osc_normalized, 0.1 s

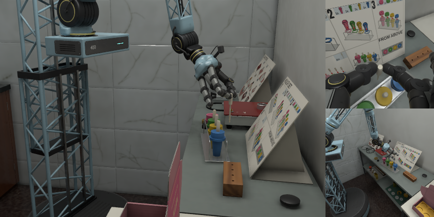R 754 -15 230, 75 -22 -63, -25 -97 4, 7, tips 0 -16 176, 30 100 174, 0 15 178, -30 100 174. Camera 1111 -1269 527, -43 86 -27, 89 45 0

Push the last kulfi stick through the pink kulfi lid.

[-0.083, 0.118, 0.013, -0.002, -0.002, 0.010, 1.00, 0.000, 0.000, 0.000, 0.000, 0.000, 0.000, 0.000, 0.000, 0.000, 0.000, 0.000, 0.000]
